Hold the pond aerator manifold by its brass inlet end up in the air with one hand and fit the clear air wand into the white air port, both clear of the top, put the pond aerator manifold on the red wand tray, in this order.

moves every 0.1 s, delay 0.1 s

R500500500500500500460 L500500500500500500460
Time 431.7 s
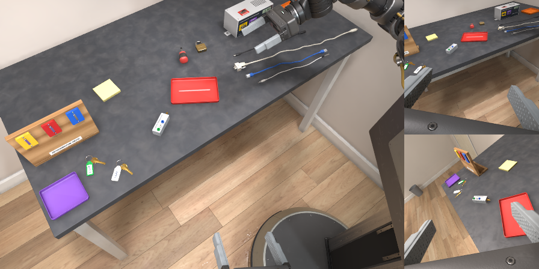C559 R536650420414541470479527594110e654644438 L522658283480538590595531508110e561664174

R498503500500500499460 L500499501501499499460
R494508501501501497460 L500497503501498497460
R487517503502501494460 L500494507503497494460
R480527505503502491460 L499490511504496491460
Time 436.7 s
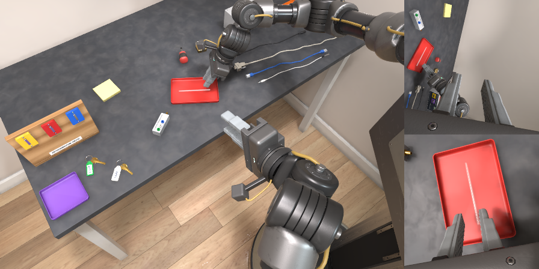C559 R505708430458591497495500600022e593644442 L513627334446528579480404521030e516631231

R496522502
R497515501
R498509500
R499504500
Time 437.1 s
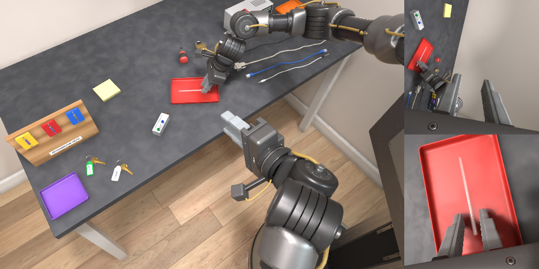C559 R503717431458591497495500600022e592648440 L513627334446528579480404521030e516631231

R500502500
hold
hold
R500502500500500500478
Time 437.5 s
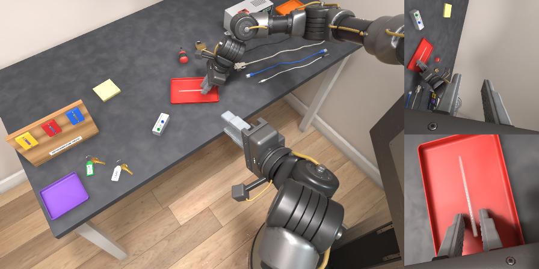C559 R503718431458591498495500600022e592649440 L513627334446528579480404521030e516631231

hold
hold
hold
hold
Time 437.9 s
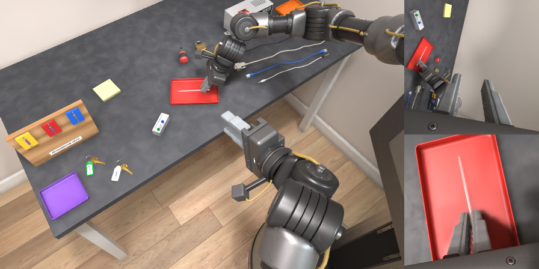C559 R502718431457590498495500600005e592649440 L513627334446528579480404521030e516631231

hold
hold
hold
R502496500 L498502503500499499500
R502488499 L496504507500498498500
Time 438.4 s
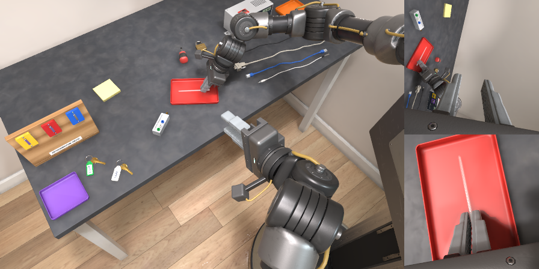C559 R502718431457590498495500600004e593649440 L513627334446528579480404521030e516631231

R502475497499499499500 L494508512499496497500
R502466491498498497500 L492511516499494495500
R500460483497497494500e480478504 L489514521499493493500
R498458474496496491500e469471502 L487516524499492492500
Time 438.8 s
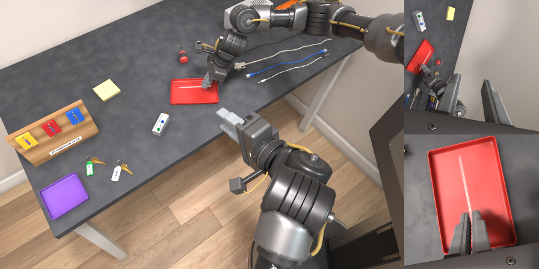C559 R503709429459591496493501600004e592645442 L511630338443532576475405520030e516631236

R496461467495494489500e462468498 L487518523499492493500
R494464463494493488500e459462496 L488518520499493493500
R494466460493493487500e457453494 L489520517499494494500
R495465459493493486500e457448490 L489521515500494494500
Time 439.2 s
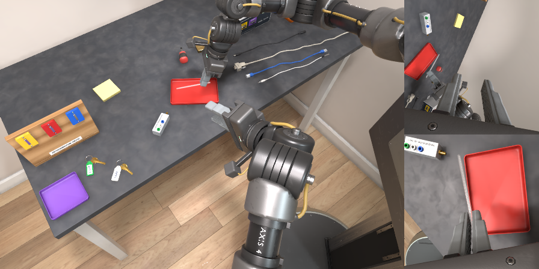C559 R502694416472595487487509599005e578632441 L506637348439539569462409518030e518633247

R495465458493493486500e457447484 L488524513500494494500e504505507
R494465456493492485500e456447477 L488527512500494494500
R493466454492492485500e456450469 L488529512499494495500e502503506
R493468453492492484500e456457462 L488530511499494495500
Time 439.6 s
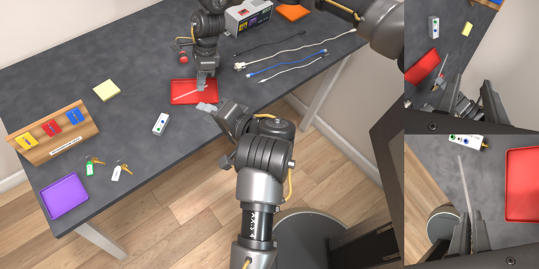C559 R499680399493597475479523595005e560610436 L501647354437545563453413515030e520636252

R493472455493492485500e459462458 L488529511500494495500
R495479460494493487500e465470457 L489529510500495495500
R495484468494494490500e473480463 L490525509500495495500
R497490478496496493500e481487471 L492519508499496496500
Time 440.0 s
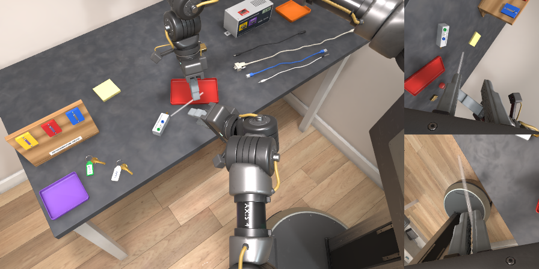C559 R497668380516593466476537590005e544595419 L495660359435551557446417512030e522637255

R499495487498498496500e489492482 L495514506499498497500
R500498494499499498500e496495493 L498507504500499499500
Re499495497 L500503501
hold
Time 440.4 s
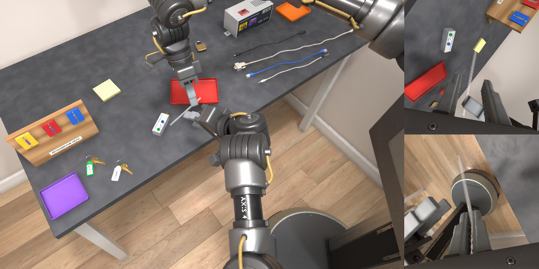C559 R496666374524590463475543587005e538590411 L493666362435554554442419510030e523637258

hold
hold
hold
L497502502500500500494
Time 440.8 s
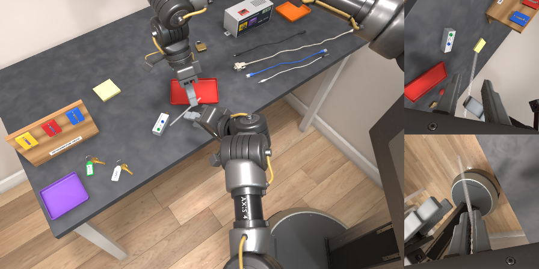C559 R496666374525590463475543587005e538590411 L493666362435553554442419510030e523638258

L493504504
L489507507
L486509510
L486511511
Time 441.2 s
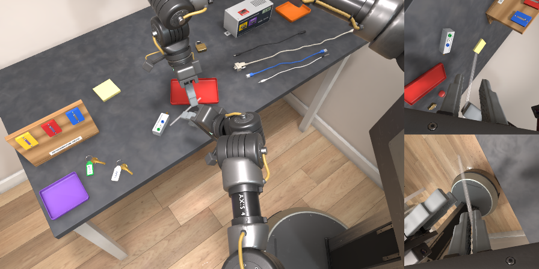C559 R496666374525590463475543587005e538590411 L490669364435554554442419510024e523636259

R500499500 L487510510
L491507507500500499500
L495504504
L498502502
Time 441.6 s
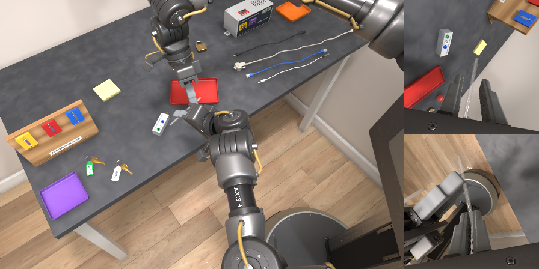C559 R496665374525590463475543587005e538589411 L485672368435554554441420510024e523635262

hold
hold
L500500500500500500476
hold
hold
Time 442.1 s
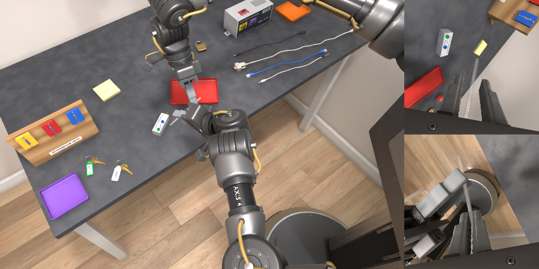C559 R496665374525590463475543587005e538589411 L484673368435554554441420510022e524635263

L501499499
hold
R500500500
hold
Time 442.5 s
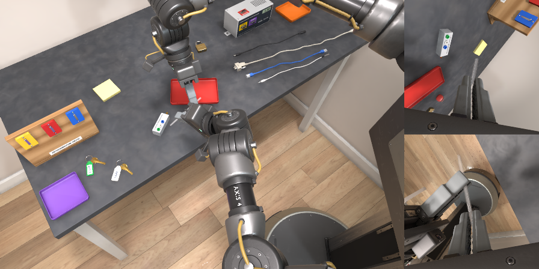C559 R496665374525590463475543587005e538590411 L484673368435554553441420510004e524635263

hold
hold
hold
hold
R500500500500500500520
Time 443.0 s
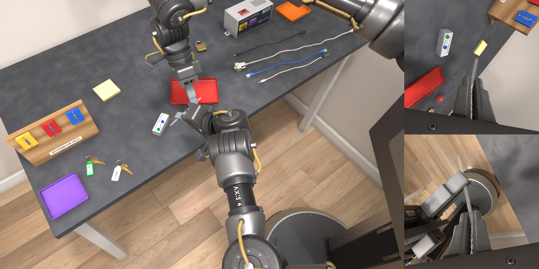C559 R496666374525590463475543587005e538590411 L484673368435554554441420510004e524635263

hold
hold
hold
hold
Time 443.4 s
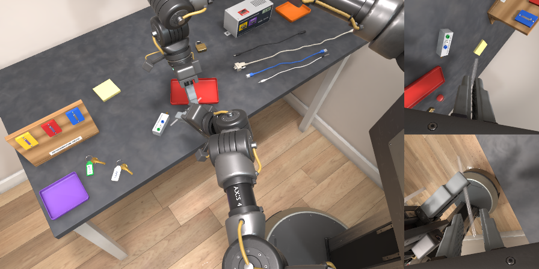C559 R496666374525589463475543587025e538590410 L484673368435554554441420510004e524635263

hold
R499497501
R497492503e500490497
R493488508500499501500e500483494 L503497497
R487487515500498503500e498479489 L509492492501500500500
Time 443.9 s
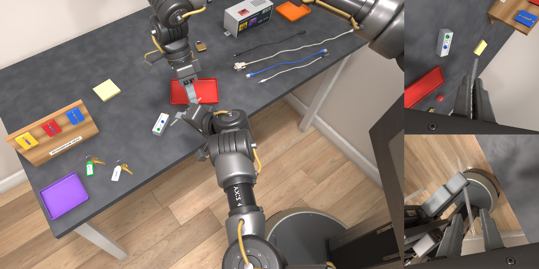C559 R495664375525589463475543587025e538588410 L484673368435554554441420510004e524635263

R480492522499496505530e495482484 L513488488502501499500
R474499527499493507500 L514486487503501497500
R472508529499491510500 L510485488505502494500
R471517528498489512500 L504486490508503491500
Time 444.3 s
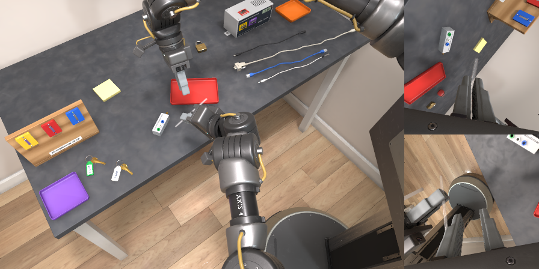C559 R488661383521590463467542585029e536582403 L489668364437554556440421509004e523636258

R475523524498488513500 L498489494510505488500
R479526518498487514500 L494491498511506486500
R482527515498487515500 L492491499512506486500
R483528514497487515500 L492491499513505486500
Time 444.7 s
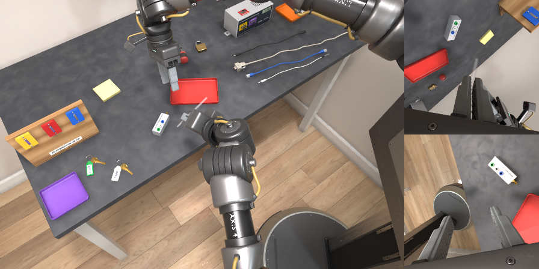C559 R477669393511592463446537576055e533588401 L489663361450555566428431503004e522640251

R484529513497487515500 L491491499513505486500
R484529512497487515500 L491491498513506486500
R485530510497486515500 L491491498513506485500
R488531507498487515500 L491491498512506485500
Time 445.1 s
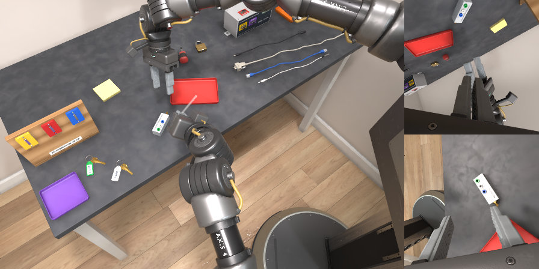C559 R470681399500592460426526562055e534597405 L485660361466550579415447498004e522642246

R492532502498487515500 L491490498512506486500
R497534497497487515500 L491490498512505486500
R501532494497488514500 L492491498512505487500
R503527493497491511500 L494492499510504489500
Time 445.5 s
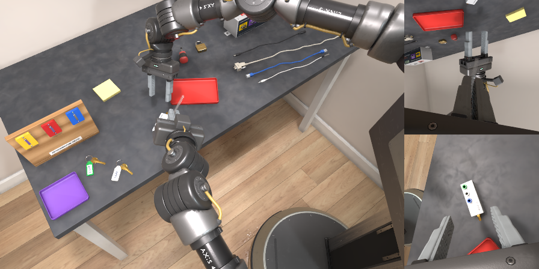C559 R467694400489589456411511545055e536607409 L482656360483541590406467497004e522642245

R503520494498493508500 L495494499507503492500
R502513496499496505500 L497496499505502495500
R501506497499498503500 L498497499
L500499499501500499500
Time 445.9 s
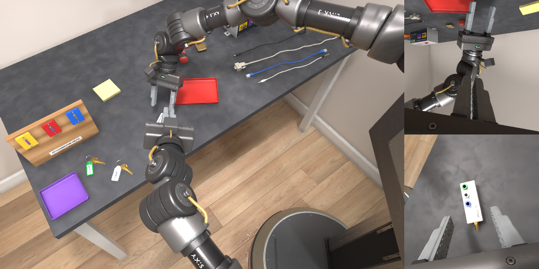C559 R468703398484587453406501535055e539613413 L479653360492532594402479499004e522642245

R500500499500500501500 L500499500
R500500500
hold
hold
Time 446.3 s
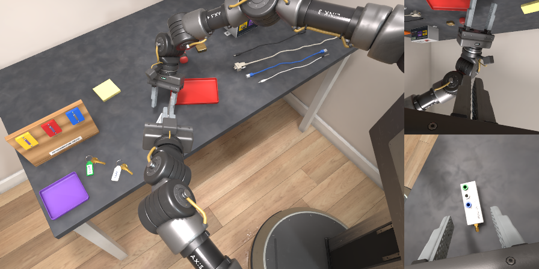C559 R468703397482586452406500534055e540613413 L479653360492531595402480499004e522642246

R500504499500500500493
R499509497
R499516495
R498521493500501500500
